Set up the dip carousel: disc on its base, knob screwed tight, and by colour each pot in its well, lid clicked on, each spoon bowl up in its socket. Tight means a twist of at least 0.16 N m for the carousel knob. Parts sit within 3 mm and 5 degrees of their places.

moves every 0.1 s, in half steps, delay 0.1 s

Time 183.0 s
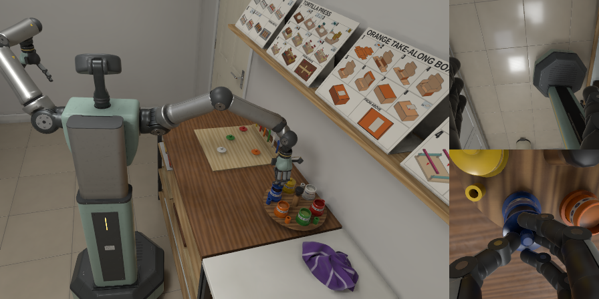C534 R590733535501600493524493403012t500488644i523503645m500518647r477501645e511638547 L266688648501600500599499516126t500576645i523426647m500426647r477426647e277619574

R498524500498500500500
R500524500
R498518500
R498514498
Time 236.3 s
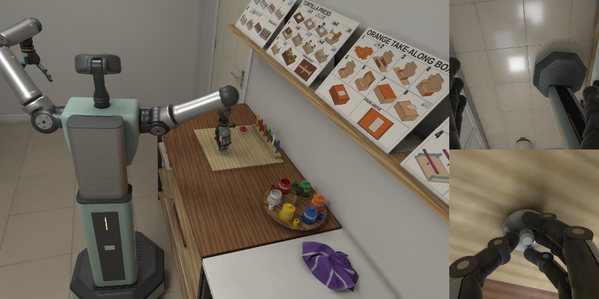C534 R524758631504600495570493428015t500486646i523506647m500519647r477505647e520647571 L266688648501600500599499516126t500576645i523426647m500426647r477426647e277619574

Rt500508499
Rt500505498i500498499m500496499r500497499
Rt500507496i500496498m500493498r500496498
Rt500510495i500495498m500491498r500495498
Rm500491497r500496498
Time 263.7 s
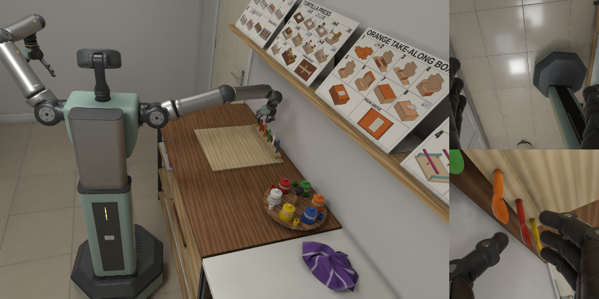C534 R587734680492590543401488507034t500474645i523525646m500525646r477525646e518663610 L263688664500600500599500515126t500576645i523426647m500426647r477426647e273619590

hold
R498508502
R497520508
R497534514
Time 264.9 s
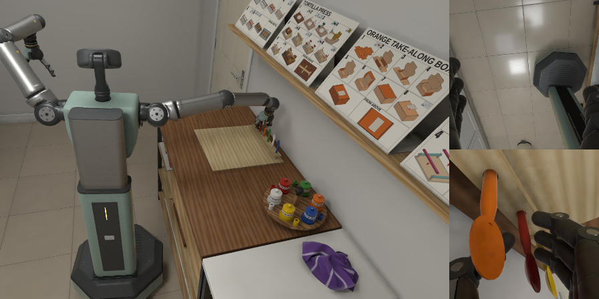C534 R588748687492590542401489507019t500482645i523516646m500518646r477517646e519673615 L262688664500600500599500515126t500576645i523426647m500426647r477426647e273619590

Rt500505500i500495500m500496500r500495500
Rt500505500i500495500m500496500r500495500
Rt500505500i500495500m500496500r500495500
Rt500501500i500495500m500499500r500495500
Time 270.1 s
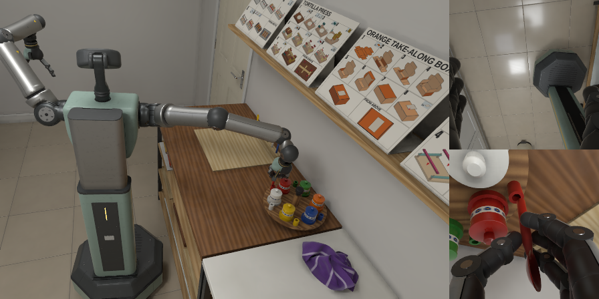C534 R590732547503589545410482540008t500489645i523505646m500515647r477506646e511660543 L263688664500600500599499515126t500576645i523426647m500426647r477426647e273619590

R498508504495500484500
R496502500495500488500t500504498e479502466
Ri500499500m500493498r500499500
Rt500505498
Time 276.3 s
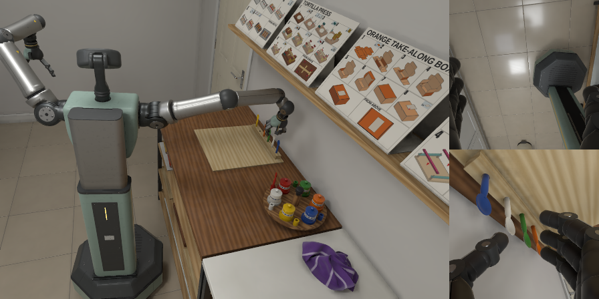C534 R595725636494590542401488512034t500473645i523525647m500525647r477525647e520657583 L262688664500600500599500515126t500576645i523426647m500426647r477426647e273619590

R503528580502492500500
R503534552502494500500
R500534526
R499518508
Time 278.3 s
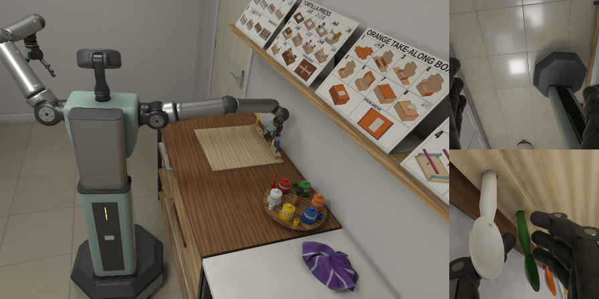C534 R597748658492590543401488506015t500483645i523515647m500515647r477515647e523674601 L262688664501600500599499515126t500576645i523426647m500426647r477426647e273619590

Rt500505500i500495500m500495500r500495500
Rt500505500i500495500m500497500r500495500
Rt500499500i500495500m500499499r500495500
Ri500495500r500495500
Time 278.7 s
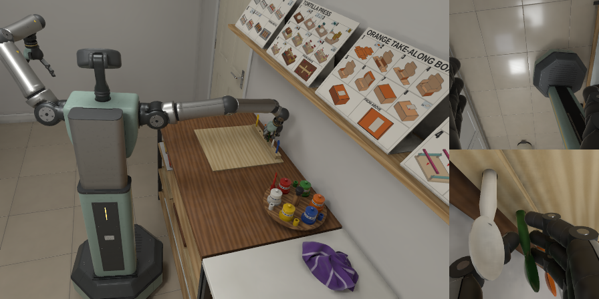C534 R597748659492590543401488506009t500486645i523509647m500513648r477509647e523674601 L262688664501600500599499515126t500576645i523426647m500426647r477426647e273619590

Rt500503499i500499500m500496499r500499500
Rt500507498i500499499r500499499
Rt500511496i500498498m500494498r500498498
Rm500493497
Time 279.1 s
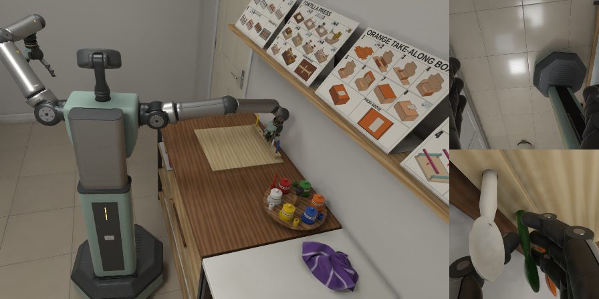C534 R597748659492590543401488506008t500487645i523506646m500513648r477506646e523674601 L263688664500600500599499515126t500576645i523426647m500426647r477426647e273619590

Ri500498499m500492497
Rm500490497
R498492496t500506498
R498476498
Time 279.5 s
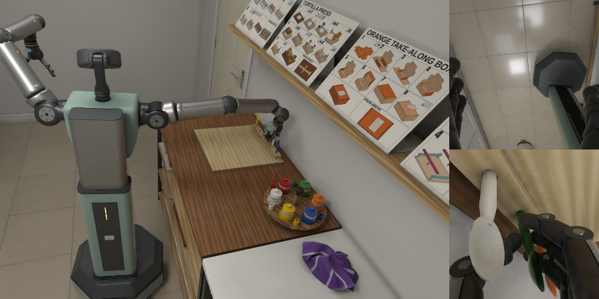C534 R597748659492590543401488506007t500489644i523504645m500514648r477505645e523674601 L262688664500600500599500515126t500576645i523426647m500426647r477426647e273619590

R496456496500502500500
R483434492500508500500e495460488
R470426483500514500500e495448462
R469442473500516500500
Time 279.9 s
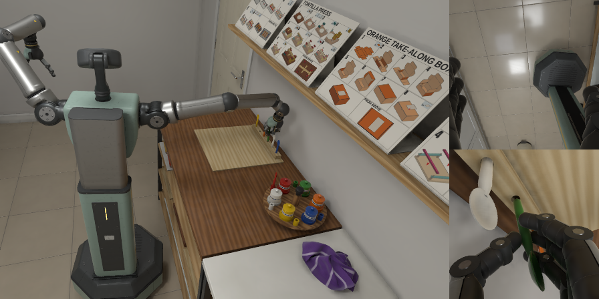C534 R595738658494590544401488511007t500489645i523504645m500514648r477505645e522669600 L263688664500600500599500515126t500576645i523426647m500426647r477426647e273619590

R474470462498518500500
R480486460498518502500e500484430
R482488461500516502500e496482430
R489488449500522502500e493488424
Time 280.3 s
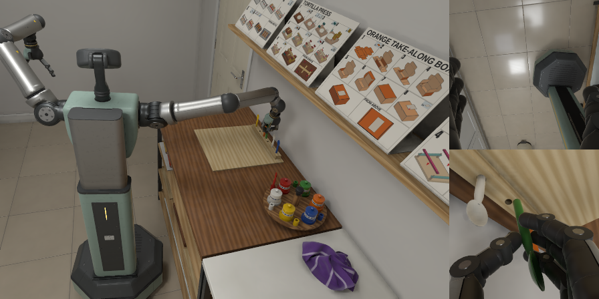C534 R591732651500590543404488524007t500489645i523504645m500514648r477505645e522662585 L263688664501600500599499515126t500576645i523426647m500426647r477426647e273619590

R499490426500530502500
R510492411500536500500
R522496408500538500500
R528498411500538502500
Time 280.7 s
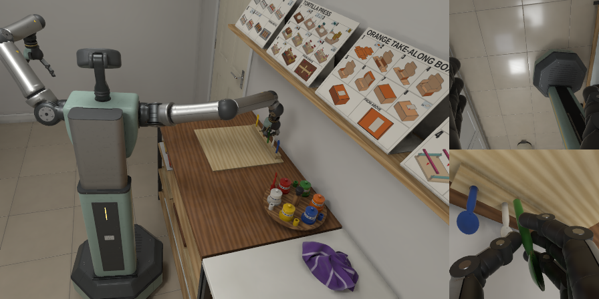C534 R592731635510590543412488546007t500489645i523504645m500514648r477505645e520661567 L262688664501600500599499515126t500576645i523426647m500426647r477426647e273619590

R532498415500536502500
R534498414500536502500
R534496414500538500500e491512465
R536496414500538500500e491514469
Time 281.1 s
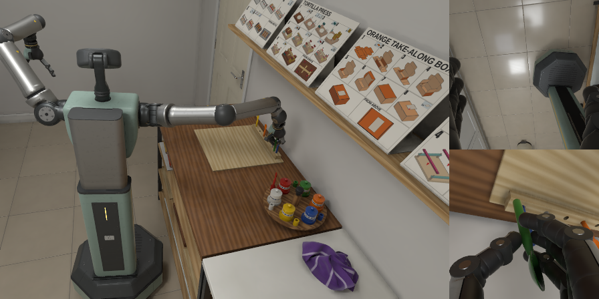C534 R600731616520590539428487568007t500489645i523504645m500514648r477505645e517662556 L263688664501600500599499515126t500576645i523426647m500426647r477426647e273619590

R536498414500538500500m500489496r500499500e494510476
R536498414500538500500
R532496417500536500500
R532496415500538500500
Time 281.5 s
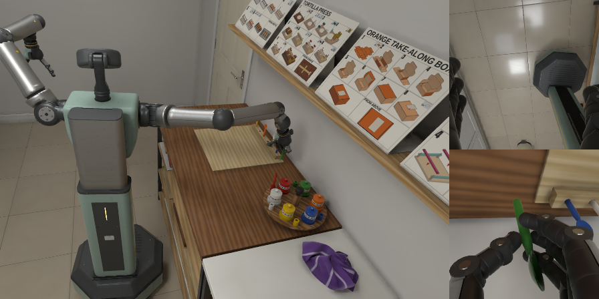C534 R608731598530590532451486586007t500489645i523504645m500514648r477504645e516664550 L263688664500600500599499515126t500576645i523426647m500426647r477426647e273619590

R530496413502538500500
R528498413502538500500
R526498413500536500500
R526500411500538500500
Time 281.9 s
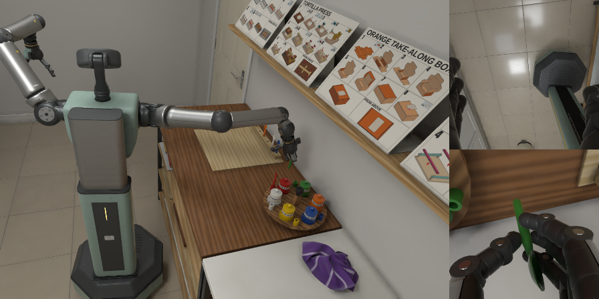C534 R615731579537590523477485596007t500489645i523504645m500514648r477504645e515665547 L262688664501600500599499515126t500576645i523426647m500426647r477426647e273619590

R522502412500538498500
R517504424500532498500
R513504441500524500500
R507504463500514500500
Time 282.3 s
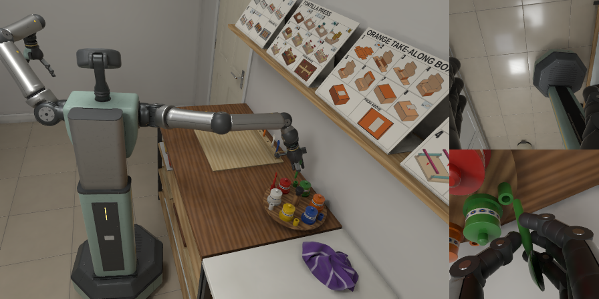C534 R620732561542590513502485599007t500489645i523504645m500514648r477504645e515667547 L262688664501600500599499515126t500576645i523426647m500426647r477426647e273619590

R503502486500506500500
hold
hold
hold
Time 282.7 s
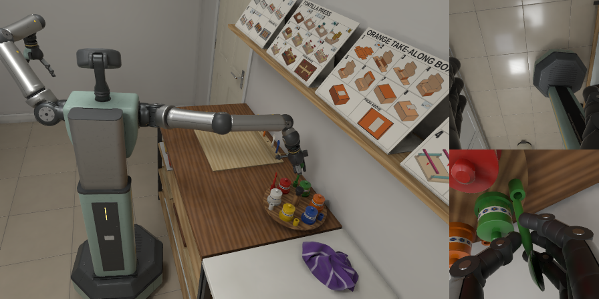C534 R621733558543590511507485599007t500489645i523504645m500514648r477504645e515668548 L263688664500600500599500515126t500576645i523426647m500426647r477426647e273619590

R496500498502500498500
R496504502504500498500
R498506502504500498500
R498508500
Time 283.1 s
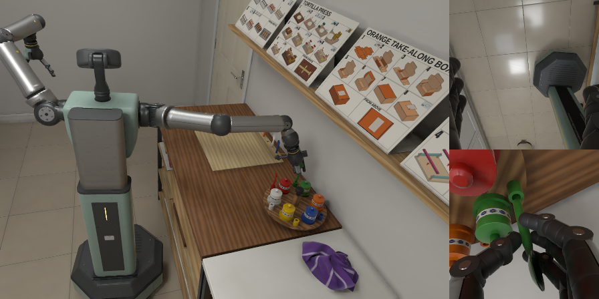C534 R620733559544589512507483598007t500489645i523504645m500514648r477504645e515669546 L262688664501600500599499515126t500576645i523426647m500426647r477426647e273619590

R498508498
R500508498
R498510498
R498510498t500506498m500488495
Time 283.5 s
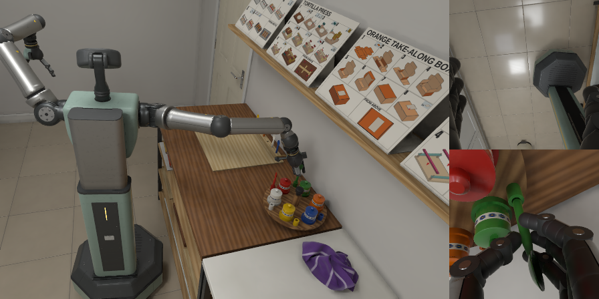C534 R621736559544589513506483598007t500489645i523504645m500514648r477504645e515670545 L262688664500600500599499515126t500576645i523426647m500426647r477426647e273619590

R498508498
R498508498
R498508498
R498510498
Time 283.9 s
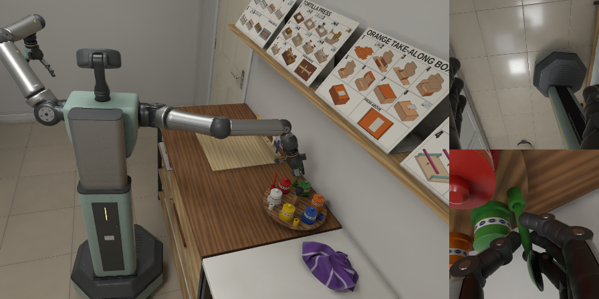C534 R620738559544589513506483598007t500489645i523504645m500513648r477504645e514671544 L262688664500600500599499515126t500576645i523426647m500426647r477426647e273619590

R498510498
R498508498
R500508498
R500508498
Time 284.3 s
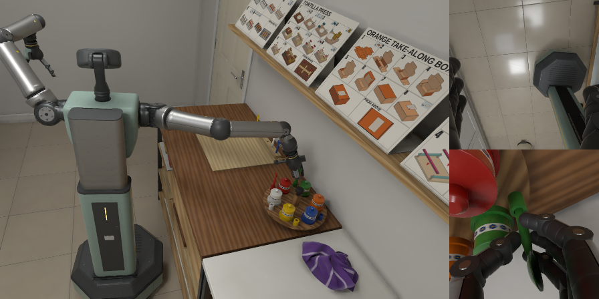C534 R620741559544589513506483598007t500488645i523504645m500513648r477504645e514673544 L263688664500600500599499515126t500576645i523426647m500426647r477426647e273619590

R498508498
hold
hold
hold
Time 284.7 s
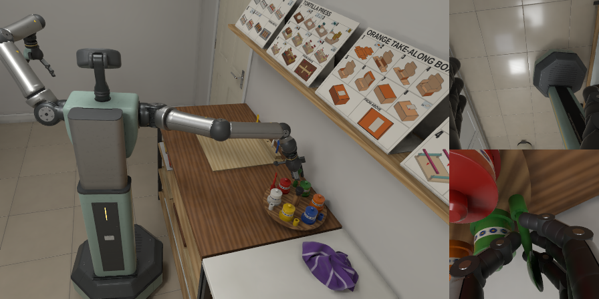C534 R620742559544589513506483598007t500489645i523504645m500513648r477504645e515674543 L262688664500600500599499515126t500576645i523426647m500426647r477426647e273619590

hold
hold
Rt500504499m500493498
R498496498t500501500m500499500
Rt500499500i500501500m500501500r500501500
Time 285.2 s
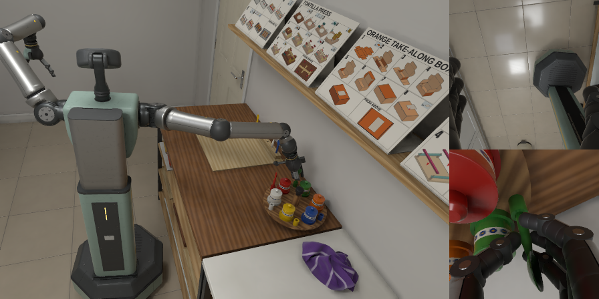C534 R620742559544589513506483598008t500488645i523504645m500514648r477504645e515674543 L263688664500600500599499515126t500576645i523426647m500426647r477426647e273619590

hold
R498496498t500499499i500502500m500500499r500502500
R498492498t500498499i500502500m500501499r500502500
R498490498t500495499i500505500m500504499r500505500
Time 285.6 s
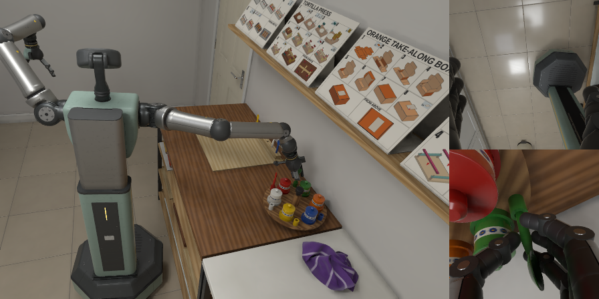C534 R620742559544589513506483598011t500487645i523505645m500515648r477505645e515674543 L263688664500600500599500515126t500576645i523426647m500426647r477426647e273619590

R498488498t500492500i500511501m500506499r500511501
R500482498t500490500i500514501m500508499r500514501
R500476498t500489501i500515502m500509500r500515502
R498466500t500489500i500514501m500510500r500514501
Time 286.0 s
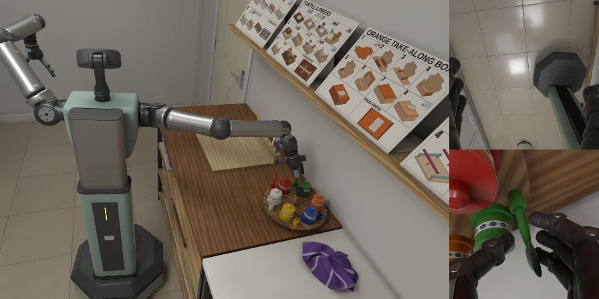C534 R621739559544589513506483598025t500479645i523517646m500522646r477517646e515672544 L262688664500600500599500515126t500576645i523426647m500426647r477426647e273619590

R496454500m500506500
R494432505m500502500
R492418519t500502500i500499500m500498500r500499500
R483430550t500502500i500498500m500499500r500498500
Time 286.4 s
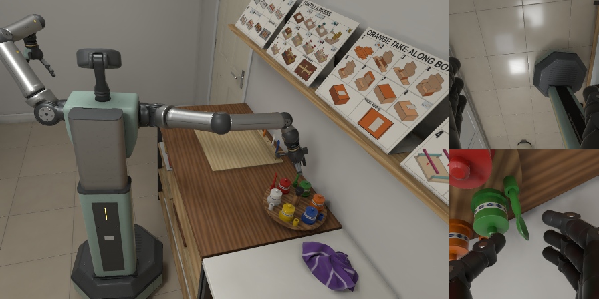C534 R620727560544589513507483598041t500470645i523528647m500529647r477528647e514667546 L263688664500600500599500515126t500576645i523426647m500426647r477426647e273619590

R471456581t500505499i500497499m500498499r500497499
R469476597t500502500i500499500m500497500r500499500
R467488599t500502500i500499500m500499500r500499500
R465496602498500500500t500500501
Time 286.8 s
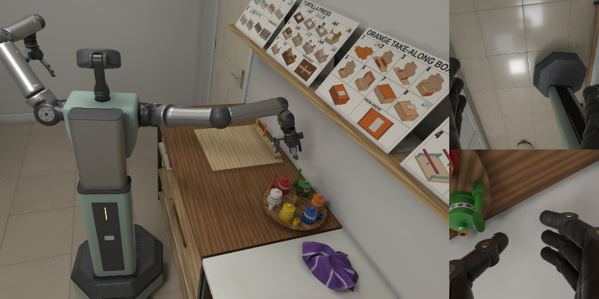C534 R615718578544589512507483598035t500474644i523525646m500526646r477525646e513660547 L262688664500600500599500515126t500576645i523426647m500426647r477426647e273619590

R465496602m500499500e506486526
R465498600e507478533
R465498600500498502500e507482537
R465496600e508478545
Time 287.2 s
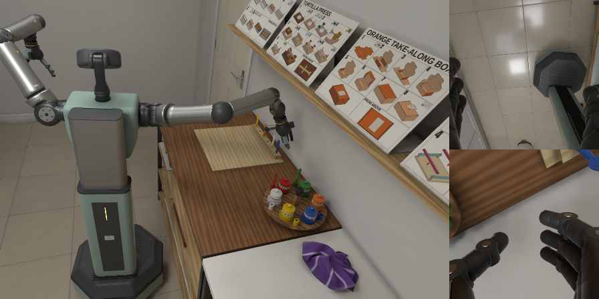C534 R607718600544589511507485599034t500474645i523525646m500525646r477525646e514657552 L263688664500600500599500515126t500576645i523426647m500426647r477426647e273619590

R465498602e509480549
R465500600e509480555
R465498600500500500500e508480562
R465498600e510488565
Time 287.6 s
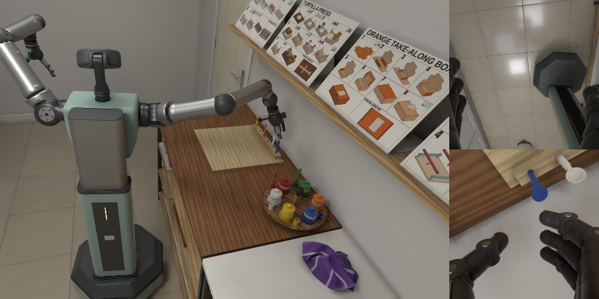C534 R600718623543589511506485599034t500473645i523525646m500525646r477525646e516653563 L263688664500600500599500515126t500576645i523426647m500426647r477426647e273619590

R465498600e506488570
R465498600500498500500e503486576
R465498600e501492580
R467496599500500500500e494488585
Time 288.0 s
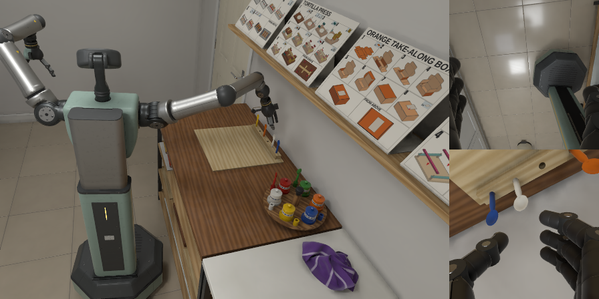C534 R593718646543590510506486599034t500473645i523525646m500525646r477525646e517650578 L262688664500600500599500515126t500576645i523426647m500426647r477426647e273619590

R467498597500500500500e490488589
R465498598
R465498598500498500500
R465500598
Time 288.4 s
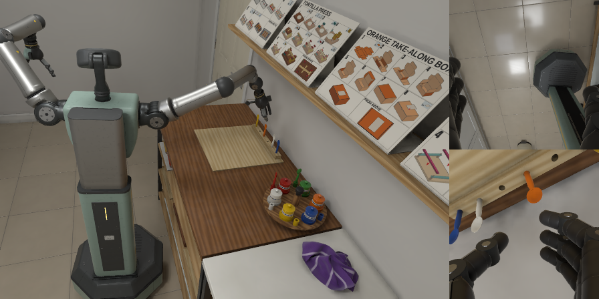C534 R586718668543590509506487599034t500474645i523525646m500525646r477525646e515648597 L262688664500600500599500515126t500576645i523426647m500426647r477426647e273619590

R465502598500500500500
R465510600
R467524595500498500500
R470544583
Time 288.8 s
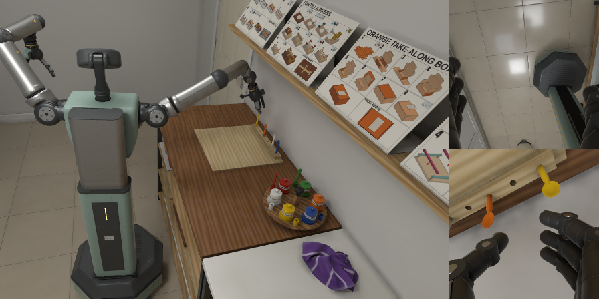C534 R579720690543590509506487599034t500474645i523525646m500525646r477525646e509649619 L262688664500600500599500515126t500576645i523426647m500426647r477426647e273619590

R476558565500498500500
R485556536500500500500
R493544513
R498522500
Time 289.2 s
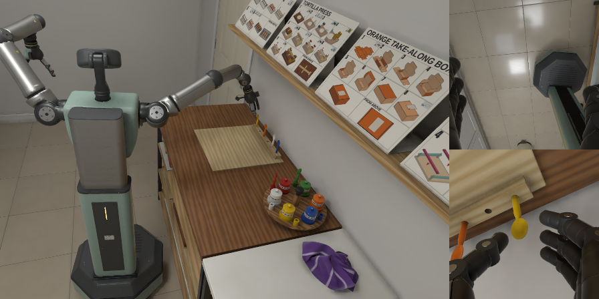C534 R575732702543590508506488599034t500474645i523525646m500525646r477525646e503656634 L262688665500600500599500515126t500576645i523426647m500426647r477426647e273619590

hold
R498496496
hold
hold
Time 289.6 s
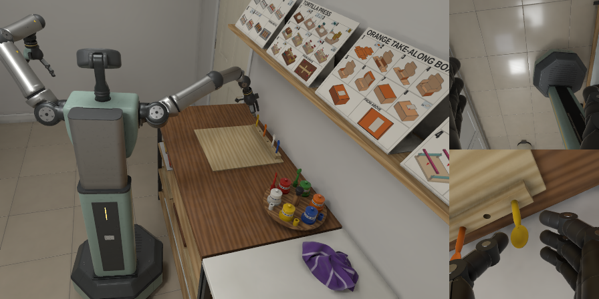C534 R575734703543590508506488599034t500474645i523525646m500525646r477525646e503657634 L262688664501600500599499515126t500576645i523426647m500426647r477426647e273619590

hold
hold
R499496494
hold
hold
